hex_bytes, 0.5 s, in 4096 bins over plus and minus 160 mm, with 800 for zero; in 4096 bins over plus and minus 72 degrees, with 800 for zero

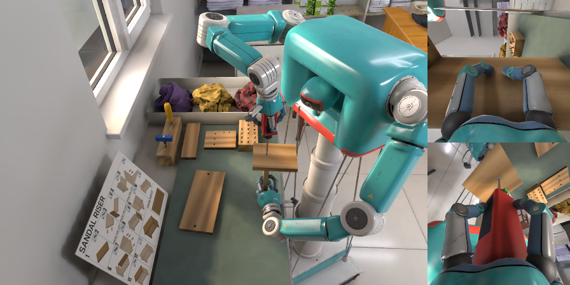R 141 668 806, 17 97 19, 1 -20 98, 36, tips 0 -33 122, 39 0 122, 0 17 122, -11 0 122. L 130 956 807, -5 -1 100, 70 71 5, 18, tips 0 18 121, 20 0 122, 0 -14 122, -14 0 122. Base. Camera 1090, -5 68 73, 100 7 0

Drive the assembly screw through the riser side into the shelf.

80A8167CB7E882576AD5B800800800800800800800800800800800800800800800800800800F8780080180C80080080D8007FA80D7F680080C800800800
